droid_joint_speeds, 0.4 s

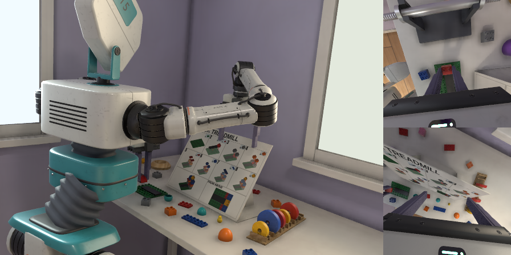R joints 106 50 -83 92 -79 108 -136, 474 -284 264, 0 0 -100, 0 -100 0, 128. L joints 95 29 -107 112 -91 75 -22, 390 91 48, 0 0 -100, 97 -24 0, 31. Torso joints 281. Base. Camera -829 -948 584, 82 54 -19, 57 -82 7

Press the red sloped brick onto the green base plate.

[0.00, 0.00, 0.00, 0.00, 0.00, 0.00, 0.00, 0.00, -0.07, -0.01, -0.04, -0.03, -0.08, -0.05, 0.01, 1.00, 0.000, 0.000, 0.000, 0.000]
